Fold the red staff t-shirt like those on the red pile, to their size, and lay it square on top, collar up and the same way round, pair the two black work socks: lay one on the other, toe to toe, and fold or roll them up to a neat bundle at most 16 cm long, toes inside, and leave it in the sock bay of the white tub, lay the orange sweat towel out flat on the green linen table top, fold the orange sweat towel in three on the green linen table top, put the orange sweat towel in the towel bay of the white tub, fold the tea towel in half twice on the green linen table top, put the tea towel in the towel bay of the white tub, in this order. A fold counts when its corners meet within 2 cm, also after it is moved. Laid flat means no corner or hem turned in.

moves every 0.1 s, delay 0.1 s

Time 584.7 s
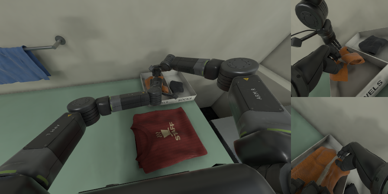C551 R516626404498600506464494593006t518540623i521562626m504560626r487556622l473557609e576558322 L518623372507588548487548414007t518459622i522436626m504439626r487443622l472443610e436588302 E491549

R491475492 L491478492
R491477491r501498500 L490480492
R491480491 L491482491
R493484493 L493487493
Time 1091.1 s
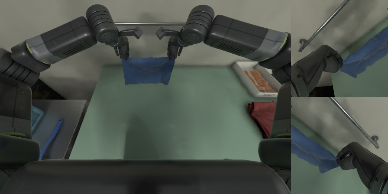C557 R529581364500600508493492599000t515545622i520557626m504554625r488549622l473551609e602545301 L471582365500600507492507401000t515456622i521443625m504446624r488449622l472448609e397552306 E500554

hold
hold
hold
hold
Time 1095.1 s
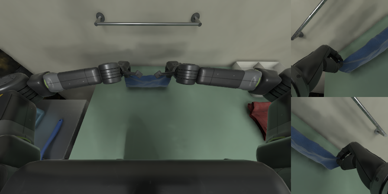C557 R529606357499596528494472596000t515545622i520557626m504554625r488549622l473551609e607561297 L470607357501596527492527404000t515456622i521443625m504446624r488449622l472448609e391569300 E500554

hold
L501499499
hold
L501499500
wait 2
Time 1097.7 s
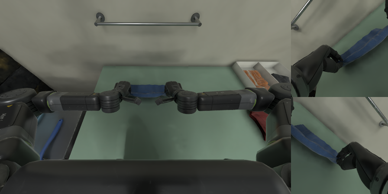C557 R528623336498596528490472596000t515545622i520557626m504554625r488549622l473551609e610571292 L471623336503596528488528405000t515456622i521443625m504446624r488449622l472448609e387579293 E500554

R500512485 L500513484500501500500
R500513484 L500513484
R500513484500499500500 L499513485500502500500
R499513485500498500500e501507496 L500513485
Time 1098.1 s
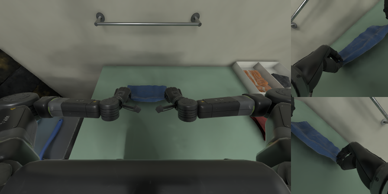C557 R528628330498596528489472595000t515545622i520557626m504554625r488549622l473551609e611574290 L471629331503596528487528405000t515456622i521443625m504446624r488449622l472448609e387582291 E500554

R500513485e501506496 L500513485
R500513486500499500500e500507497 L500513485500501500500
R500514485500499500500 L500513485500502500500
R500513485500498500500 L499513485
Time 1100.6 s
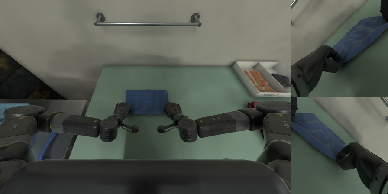C557 R529642315496596527484473595000t515545622i520557626m504554625r488549622l473551609e611584285 L470643315504596527482527405000t515456622i521443625m504446624r488449622l472448609e385591284 E500554

R501500498495500499500 L498500498495500501500
hold
R500500499 L500500499498500500500
R500500499498500500500t502515494i500487495m500495498r500502500l500502500 L500500499498500500500t502484493i499513496m501504499r500499500l500498500
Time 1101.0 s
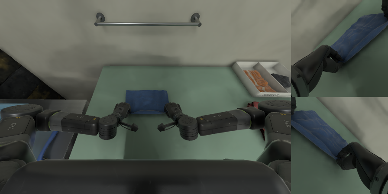C557 R529643314497598521484478596000t515545622i520557626m504554625r488549622l473551609e612583285 L469643315503598521482521404000t515456622i521443625m504446624r488449622l472448609e384590284 E500554

R500499498496500499500t501501499i501495498m500501499r500506500l500505500e499494505 L500499499496500501500t501498499i500505498m501499500r500495500l500495500
R500499498495500499500t500489502i501503499m500506500r500509500l499511500 L500499499495500501500t500510502i500497500m500494501r500490500l500493500
R500499498495500499500t500490503i500501500m500504500l500506500 L500499498495500501500t500508502i500499500m500496501r500494500
R500499497495500499500t500484503i500507501m500509501r500508500l500509500 L499500497495500501500t499514502i500492500m500492501r500492500l499491500
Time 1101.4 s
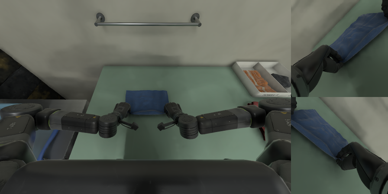C557 R529643314498598517484482597000t515543622i521557625m504556625r488555622l472557609e611581286 L469643314503599517482517403000t515459623i521444625m504444625r488444622l472443609e384589285 E500554

R500498497495500499500t500494501i500504500m500504500r500505500l500504500 L499499496495500501500t500506501i500497500m500498500r500498500l500496500
R500499496496500499500t500493500i500507500m500507500r500508500l500508500 L499499495496500501500t500511500i500493500m500493500r500493500l500492500
R500499495497500500500t500500499i500501500m500501500r500502500l500502500 L499499495497500501500t500507500i500499500m500498500r500498500l501498500
R500499494497500500500t500496500i500505500m500505500r500505500l500505500 L500499494497500500500t500511500i500495500m500494500r500494500l500494500
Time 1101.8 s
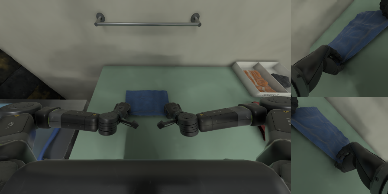C557 R529643312499599511484489598018t515530625i521563625m504563625r488563622l472565609e611580287 L469643313502599510482510402016t515468624i521437625m504438625r488437622l472435609e384588286 E500554

R501498493497500500500t500498500i500502500m500502500r500502500l500502500 L500499494497500500500t500505500i500498500m500498500r500498500l500498500
R501498493t500496500i500504500m500504500r500504500l500504500 L499499493t500502500i500496500m500496500r500496500l500496500
R500498493m500502500 L499498492i500496500m500497500r500497500l500497500e500499501
R500498492t500497500i500503500m500503500r500503500l500503500 L500497492m500497500l500497500
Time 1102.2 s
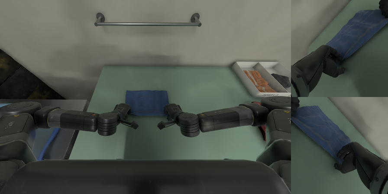C557 R530642310499600508484492598026t515527624i521567625m504567625r488568622l472570609e612580287 L469643310501600507482507402029t515477624i521433625m504433625r488433622l472431609e384588286 E500554

R500496493t500497500l500502500 L500496493t500501500i500497500m500497500r500497500l500497500
R500494495i500502500m500502500r500502500l500502500 L500493495
R499492497 L499491495m500499500
R500491500499499499500 L500490499499501500500
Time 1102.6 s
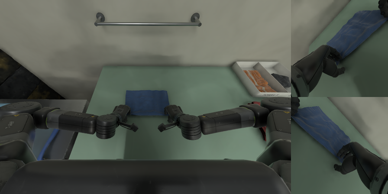C557 R530641307499600508484492598032t515523624i521570625m504570625r488571622l472573609e612580286 L469641307501600507482507402033t515477624i521429625m504429625r488429622l472427609e384588286 E500554

R501491504497498499500t500499500i500501500m500501500r500501500l500501500 L500491503497502501500t500501500i500499500m500499500r500499500l500499500
R503488511493496498500 L501489510493503502500
R504485517491494498500t500498500i500502500m500501500r500502500l500502500e507471504 L502486515491505502500t500502500i500499500m500499500l500499500
R505481523493490499500i500501500m500501500 L504483519492508502500t500501500l500499500
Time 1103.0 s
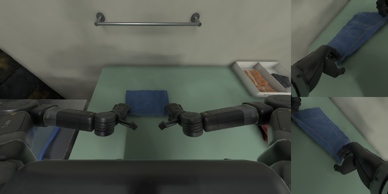C557 R530638308500600504481497598034t515522624i521571625m504572625r488572622l472574609e613577287 L469638308500600503480503402034t515478624i521428625m504428625r488428622l473426609e384585287 E500554

R505481527498487500500t500498500i500501500m500502500 L505482521494511502500t500502500i500499500m500499500r500499500l500499500
R506481530502486501500i500501500 L507482522496513501500t500501500l500499500
R506482532503485502500r500501500l500501500 L510482523498515501500t500501500i500499500m500499500r500498500l500499500
R506484533504485502500i500501500 L512483523499514500500t500501500i500499500m500499500l500499500e504482511
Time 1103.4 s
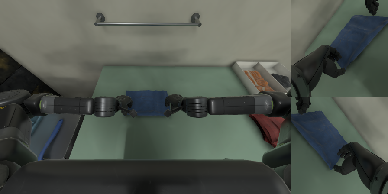C557 R532632316502600498468502595037t515521624i521573625m504573625r488573622l472575609e617566285 L470633314497600494469494405037t515479624i521427625m504427625r488427622l473425609e384577291 E500554

R506486532504486502500 L512486522499513500500e506483512
R504490525503490501500 L509489517499509500500
R503493517502494501500 L506493511499506500500
R501496508 L503496505500503500500
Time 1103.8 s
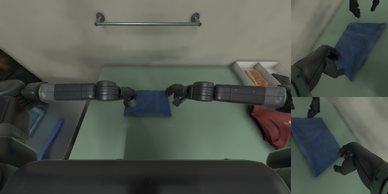C557 R534626330499600503450497587038t515520624i521574625m504574625r488574622l472576609e620560282 L475626324496600493451491413039t515480624i521426625m504426625r488425622l473424609e386571295 E500554

R500498502501499500500
hold
hold
hold
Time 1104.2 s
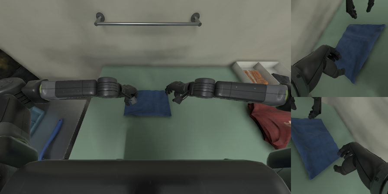C557 R534625332498600504448496585038t515520624i521574625m504574625r488574622l472576609e620560282 L476625325495600493449491414039t515480624i521426625m504426625r488425622l473424609e387570296 E500554

hold
hold
R500500498 L499499499
hold
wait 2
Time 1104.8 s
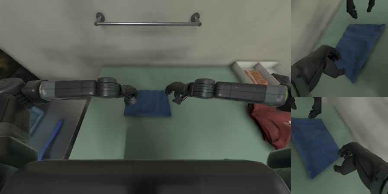C557 R534625332499600504448496585038t515520624i521574625m504574625r488574622l472576609e620560282 L475625325495600493449491414039t515480624i521426625m504426625r488425622l473424609e386570296 E500554

R500499502500498500500 L502499498500502500500
R502499505500496500500 L505499497500504500500
R504499510500492501500e501492499 L510499494500508499500
R506499514501489501500 L515500492501511499500
R507499518501486501500 L521499491501515499500
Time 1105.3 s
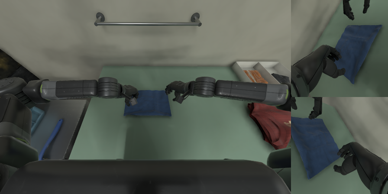C557 R535625334498600504443496582038t515520624i521574625m504574625r488574622l472576609e620559282 L477625324495600493445491417039t515480624i521426625m504426625r488425622l473424609e387570297 E500554

R507499519501485501500 L524499490501516499500
R507499519501485502500 L526499491501517499500
R506499518502484502500 L527500491501516499500
R504499517502484502500 L528499491501516499500
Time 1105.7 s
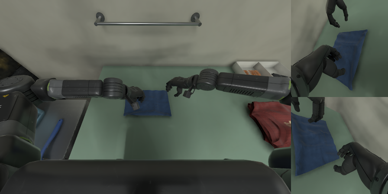C557 R538625341495600504429494570038t515520624i521574625m504574625r488574622l472576609e620555282 L486625321495600495429493430039t515480624i521426625m504426625r488425622l473424609e392571300 E500554

R503498516502484501500 L528499491501517499500
R503498514502484501500 L530499492500517499500e523496515
R502499512502484501500 L530499494500516499500
R501500511501484502500 L531500494501515499500
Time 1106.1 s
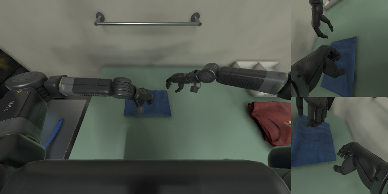C557 R539625348492600505416491553038t515520624i521574625m504574625r488574622l472576609e619554285 L497626318495600497415494447039t515480624i521426625m504426625r488425622l473424609e400571306 E500554

R500500510501484502500 L532501493501514498500
R499501509501484502500 L534503493501514498500
R497503508501484502500 L535504494501513498500
R496506507501484503500e489513511 L537506495500513498500
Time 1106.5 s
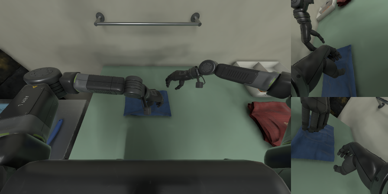C557 R539626352489599505408488537038t515520624i521574625m504574625r488574622l472576609e616559287 L508626316496600499407496463039t515480624i521426625m504426625r488425622l473424609e410571311 E500554

R496508507501484503500 L537507496500513497500
R496508506501485503500 L537508496501513497500
R495508504501486502500 L534508496501512498500
R495506502501490502500 L526505497501508499500
